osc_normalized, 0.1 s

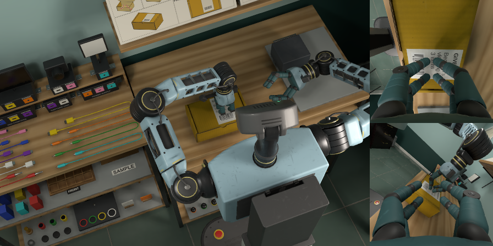R 371 -182 990, -9 99 -14, 75 16 64, 34, tips 18 -25 131, 19 25 131, -19 25 131, -19 -25 131. L 411 -15 916, 0 0 -100, 100 -4 0, 4, tips 19 10 132, 19 -10 131, -19 -10 131, -19 11 131. Base. Camera -432 305 2504, 46 -9 -88, -33 -94 -8

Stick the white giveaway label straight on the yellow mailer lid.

[-0.002, 0.001, 0.001, 0.000, 0.000, 0.000, 0.38, 0.000, 0.000, 0.000, 0.000, 0.000, 0.000, 0.000, 0.000, 0.000, 0.000, 0.000, 0.000, -0.056, 0.003, -0.003, 0.000, 0.000, 0.000, 0.93, 0.000, 0.000, 0.000, 0.000, 0.000, 0.000, 0.000, 0.000, 0.000, 0.000, 0.000, 0.000, 0.000, 0.000, 0.000]
